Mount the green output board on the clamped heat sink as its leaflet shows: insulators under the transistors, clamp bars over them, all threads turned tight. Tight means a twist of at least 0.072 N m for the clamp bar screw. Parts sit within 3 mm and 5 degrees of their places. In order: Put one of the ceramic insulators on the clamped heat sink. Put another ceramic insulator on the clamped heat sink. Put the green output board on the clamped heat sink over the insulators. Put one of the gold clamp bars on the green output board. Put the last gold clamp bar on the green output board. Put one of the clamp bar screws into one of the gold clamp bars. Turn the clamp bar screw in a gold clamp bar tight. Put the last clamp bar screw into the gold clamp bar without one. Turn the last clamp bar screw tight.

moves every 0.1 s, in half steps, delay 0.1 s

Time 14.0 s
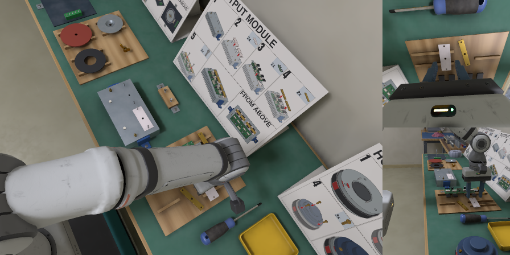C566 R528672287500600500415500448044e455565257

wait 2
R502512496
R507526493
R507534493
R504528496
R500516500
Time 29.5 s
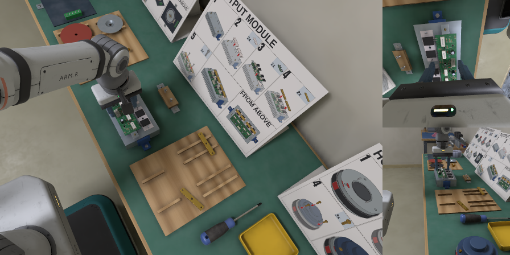C566 R468664336500600500415500447057e428558268

R600474467
R612492467
R616498465
R616500465500500498500
R616502465
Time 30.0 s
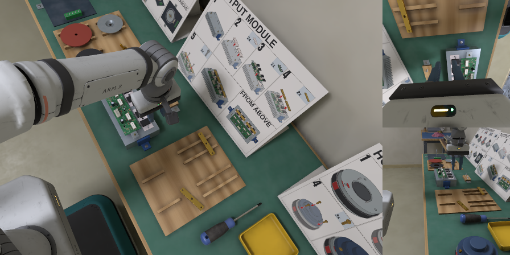C566 R494659328499600500415499447028e436560267

R614504465
R612512465
R599532469
R585552474
R558552483
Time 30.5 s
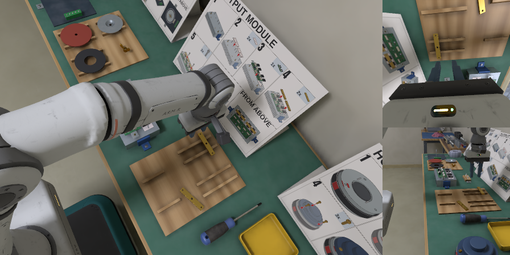C566 R522663320499600500415500447028e452566269

R533538489
R512520497
hold
hold
R498498500
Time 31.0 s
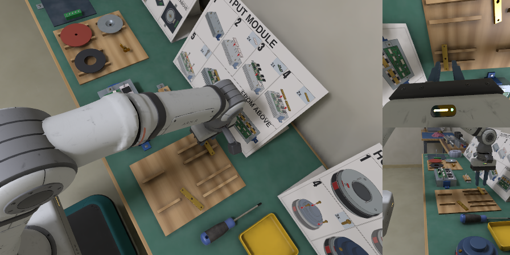C566 R528670318500600500415500447028e459571271

hold
hold
hold
R502506498
R504516496
R504528496
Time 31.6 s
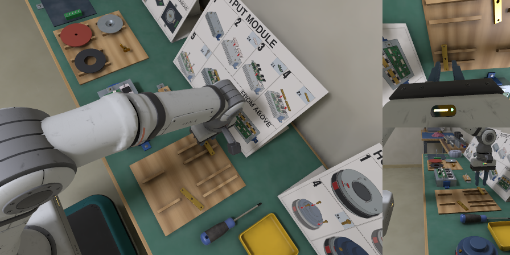C566 R528671318500600500415500447028e459571271

R504532496500502500500
R502528496
R502520498
hold
hold
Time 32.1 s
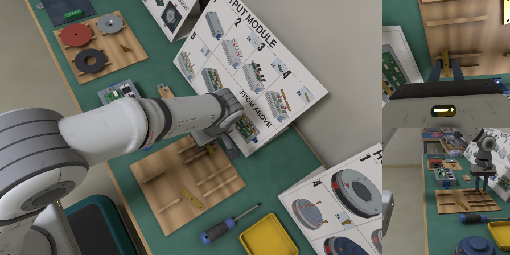C566 R529678317500600500415500448028e462573272

hold
R500498500500500500472
hold
R500500500
hold
hold
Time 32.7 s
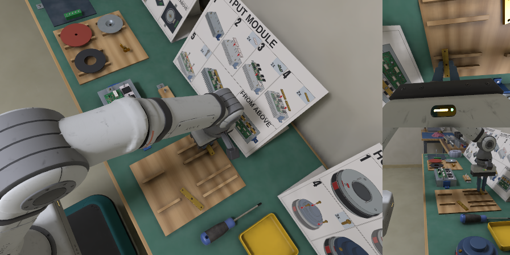C566 R529677317500600500415500448013e462573272

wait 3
R498488500
R494470501
R475448508
R452434515
R429432523
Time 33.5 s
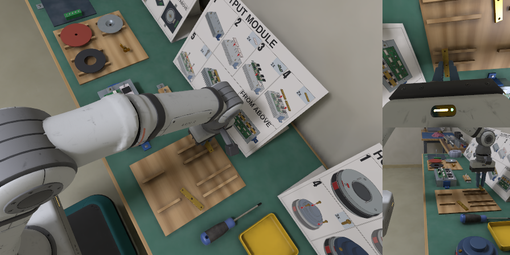C566 R526671318500600500415500448013e459571271

R415440528
R403462531
R396478532
R394492534
R394500534
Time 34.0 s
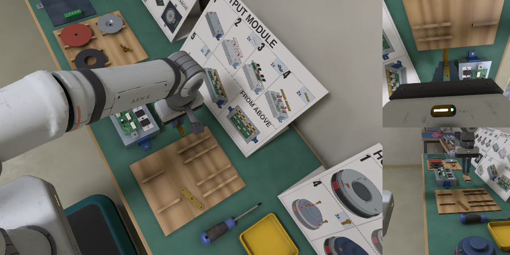C566 R503660326501600500415500448013e443562268

R398510532
R411518530
R436524520
R463524512
R485514505
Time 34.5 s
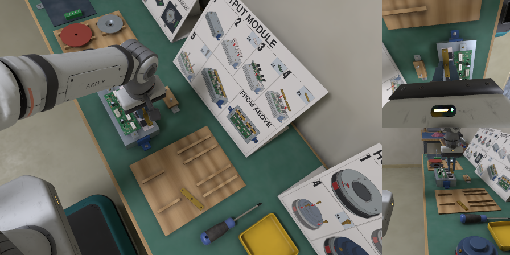C566 R482663332500600500415500448013e433559267

hold
hold
R500500500
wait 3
R500506500
R500512502
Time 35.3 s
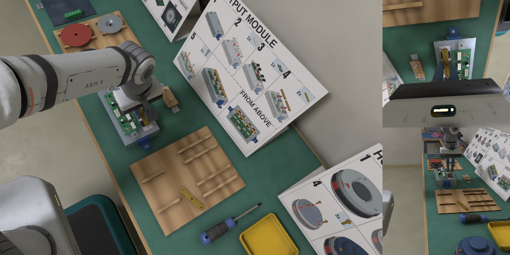C566 R480665333500600500415500448013e433559268

R500516502
R500516500
R500516498
R500516500
R500510500
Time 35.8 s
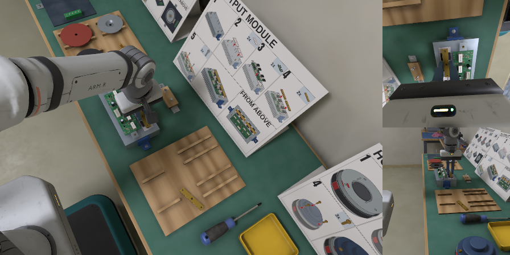C566 R481669333500600500415500448013e434560269

R500504500
hold
hold
R500500500500500500510
R500500500500500500509
hold
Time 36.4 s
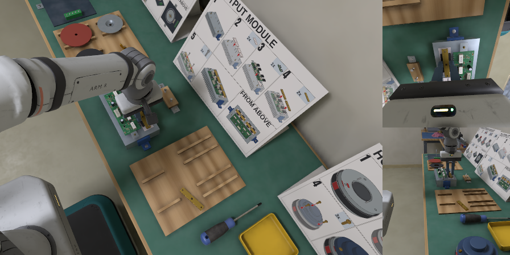C566 R481670333500600500415500448020e434560270

hold
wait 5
R500488500
R502472496
R510454483500496500500
R521448466500492500506
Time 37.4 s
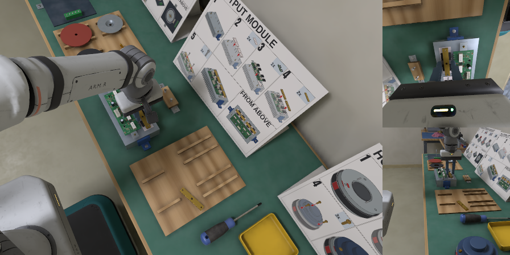C566 R481667333500600500415500448022e434560269

R540460442500488500500
R554478421500486500500
R561492409500484500500
R559498407498484500500
R559500407498484498500
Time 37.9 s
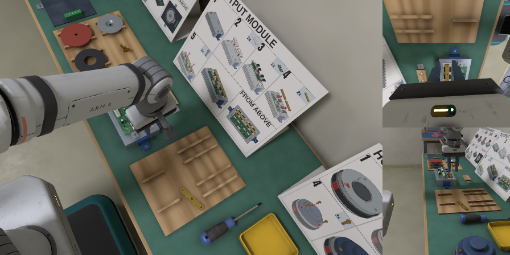C566 R491659318500600501421500439028e432557260

R561502407498484498500
R561500407498484500500
R561502409498484500500
R561514413498486498500
R556530417500488498500
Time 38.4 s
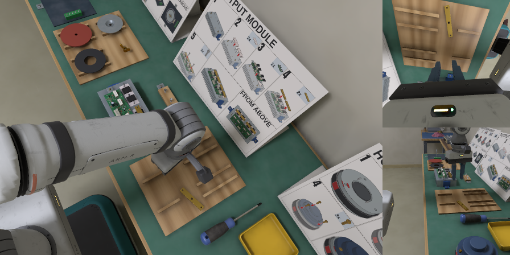C566 R506659294499600500430500429028e436557253

R547552428498492500500
R538562443498496500500
R524554464
R514536479
R505518490
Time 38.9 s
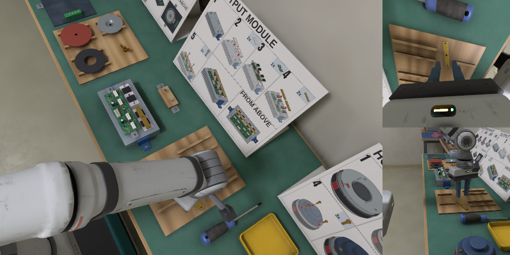C566 R517671278500600500435500424028e445559251

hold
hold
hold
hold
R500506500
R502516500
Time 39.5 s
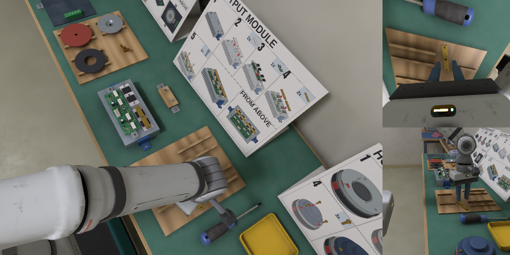C566 R518673277500600500435500424028e447560251

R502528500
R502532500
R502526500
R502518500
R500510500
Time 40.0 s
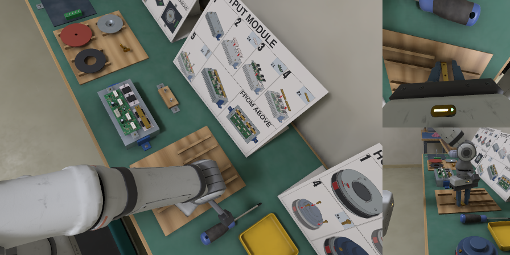C566 R518680277500600500435500424028e450562253

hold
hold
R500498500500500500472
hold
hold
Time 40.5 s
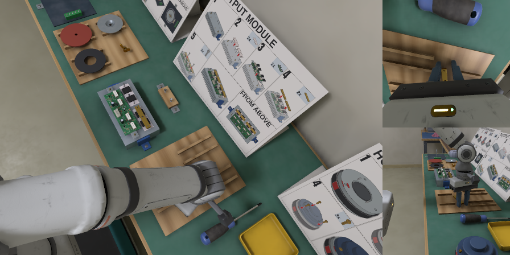C566 R518681277500600500435500424021e451562253

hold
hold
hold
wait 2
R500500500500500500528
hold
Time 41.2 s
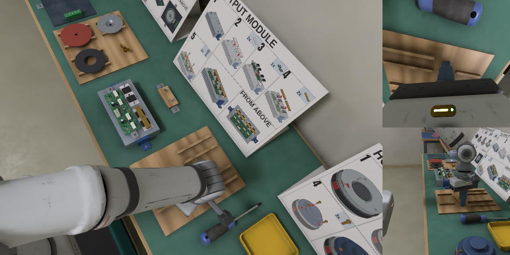C566 R518680277500600500435500424000e451562253

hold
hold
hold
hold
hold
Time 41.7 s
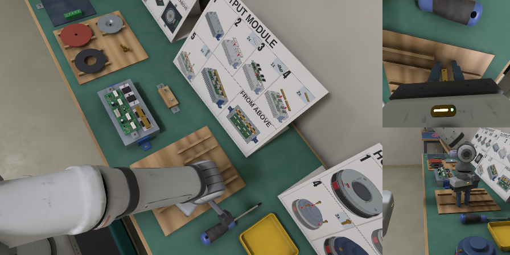C566 R518681277500600500435500424028e451562253

hold
R500486500
R500474498
R498466498
R500470500
R500480500
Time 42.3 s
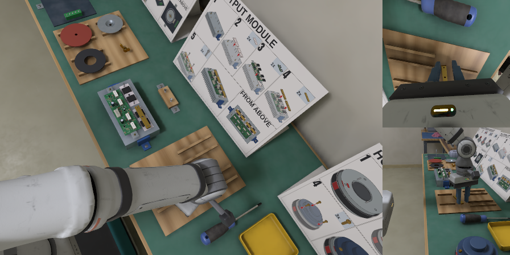C566 R518676277500600500435500424028e449561252

hold
hold
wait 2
R493500509
R484500521
R470500535
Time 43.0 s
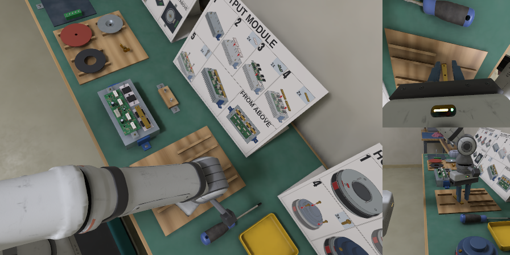C566 R518674277500600500434500424028e447560252

R462500545500502500500
R464500541
R475500530
R489498515
hold
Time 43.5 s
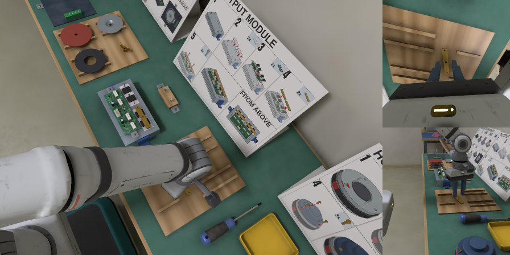C566 R510674286500600499434500425028e443559254

hold
hold
hold
R500516500
R500530498
R500534498
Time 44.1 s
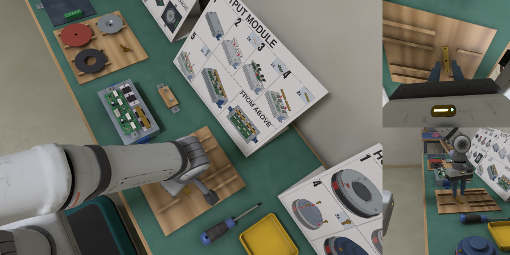C566 R510676287500600500434500425028e444559255

R500528498
R500516500
hold
hold
R500500500500500500472
R500500500
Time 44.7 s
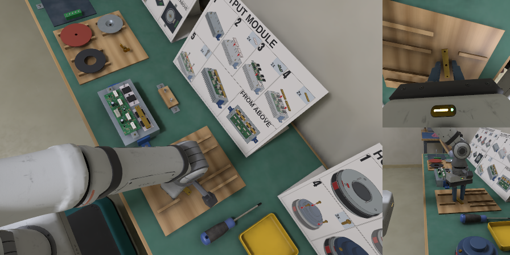C566 R510681287500600500434500425028e447561256

hold
hold
hold
hold
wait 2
R500486500
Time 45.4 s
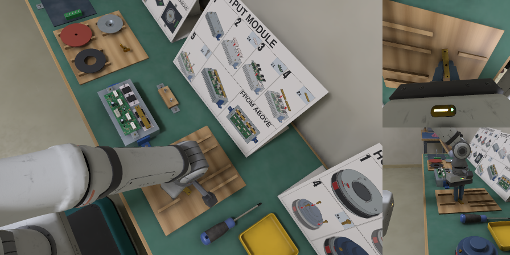C566 R510681287500600500434500425013e447561256

R498472502
R491452511502502498500
R484440525502506500500
R472430543500508500500
R462430561500510500500
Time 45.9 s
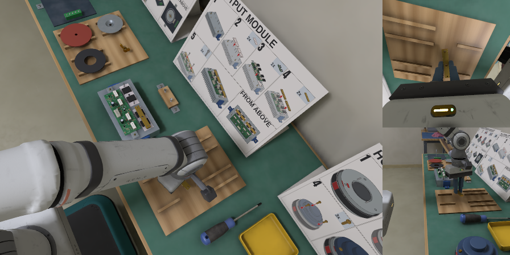C566 R508670290500600500432500427013e441558254

R452444576500512500500
R448462583500512500500
R445482589500512500500
R443494591502512500500
R441500593502510500500
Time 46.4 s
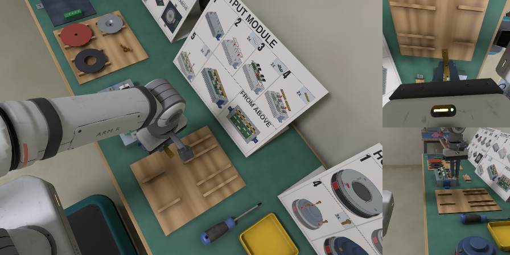C566 R495660310501600499425501434013e433556256

R441500593502510500500
R441500593502512500500
R443500593502512500500
R443502593500510500500
R443504593500510498500
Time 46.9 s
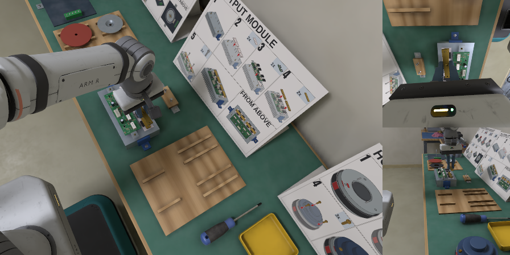C566 R480660334502600500419502442013e431558265

R446510585502510498500
R452518576502508500500
R467524553
R481524530
R493512511502502500500
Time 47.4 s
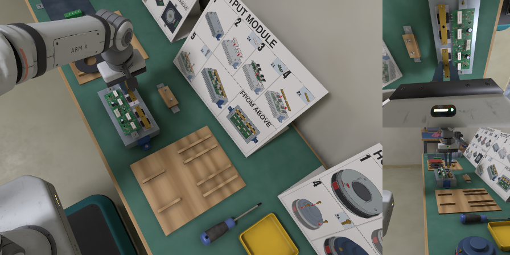C566 R469664352503600499415502447013e430562277

R498504504
hold
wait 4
R500506498
R502512498
R502516498
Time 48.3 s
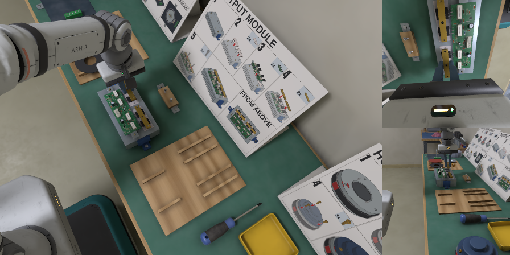C566 R469665353503600500415503448013e431563279

R500514500
R500516500
R500516500
hold
R500504498
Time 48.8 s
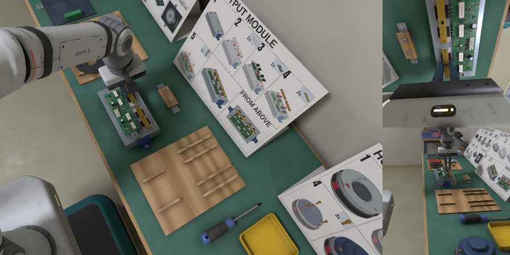C566 R469669353503600500415503448013e432564280

hold
hold
R500500500500500500510
R500500500500500500509
hold
hold
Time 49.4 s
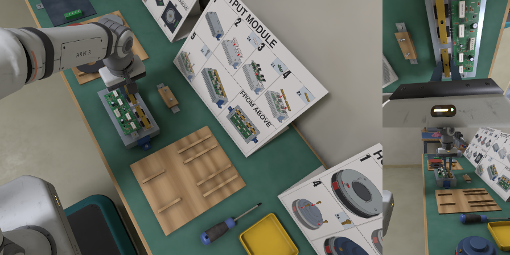C566 R469670353503600500415503448023e432564280

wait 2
R500486500
R502474498500494500500
R514464499498468500500
R530466499498440500503
R548476501498418500500
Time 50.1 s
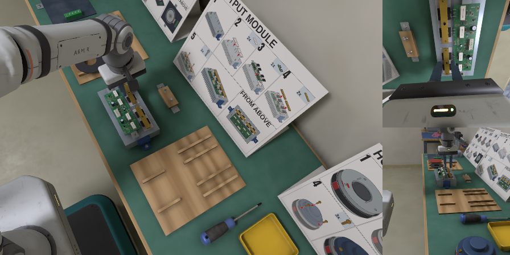C566 R470666352503600500419502441022e431563279

R556488499498408502500
R560498500496404502500
R562502500498402500500
R564504500498402500500
R566508500500404500500
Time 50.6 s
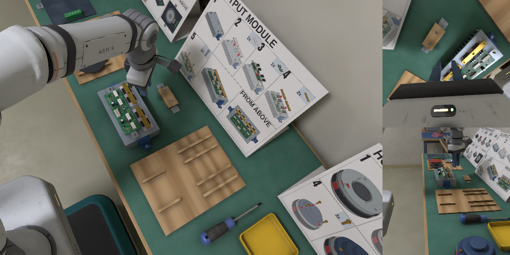C566 R484663353501600500485500401025e438566281

R570524501500414500500
R568536499500428500500
R550538501500454500500
R530530501500478500500
hold
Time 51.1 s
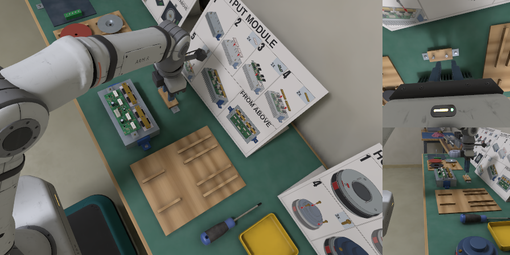C566 R500669353500600500550500413025e448572286

R504504500
hold
hold
hold
R500512502
R500526504
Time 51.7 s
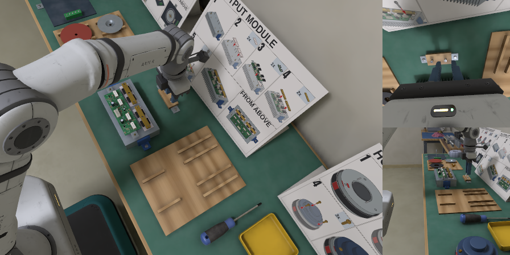C566 R501671353500600500552500415025e449573286

R500532504
R500524502
R500512500
R500504498
hold
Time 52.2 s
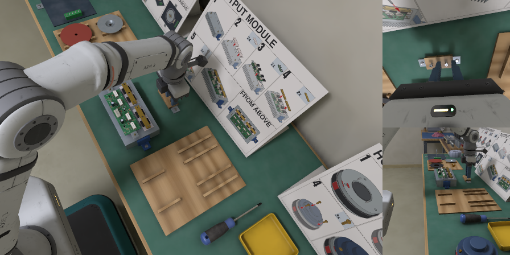C566 R501677354500600500552500415025e450575288

R500500500500500500475
hold
hold
hold
hold
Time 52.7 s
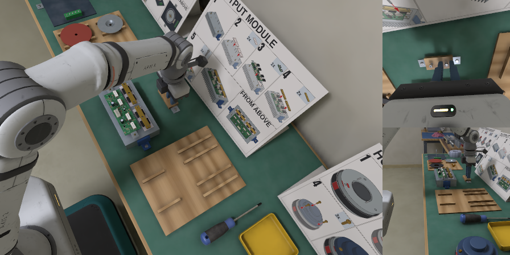C566 R501677354500600500552500415011e450575288

hold
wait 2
R500488498
R498476498
R495464493500498500500
R487456487500496500500
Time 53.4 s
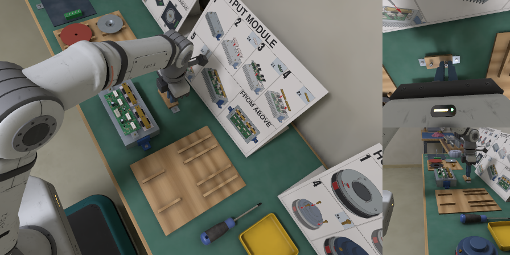C566 R501675353500600500552500415008e450574288

R476444474500492500500
R464434458500488500500
R451444445500486500500
R444462436498484500500
R442488434498486502500
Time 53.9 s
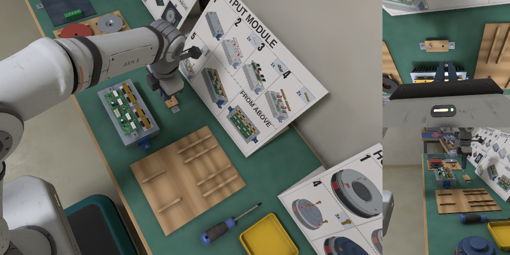C566 R494661346500600501559500419008e442566278

R448506439500490502500
R462516456500494502500
R478516476
R491512491
hold
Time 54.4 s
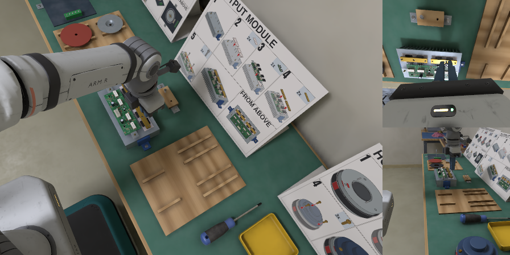C566 R483662333500600500565500424008e433559267

hold
R500498500
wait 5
R494504503
R487510505
R487514505
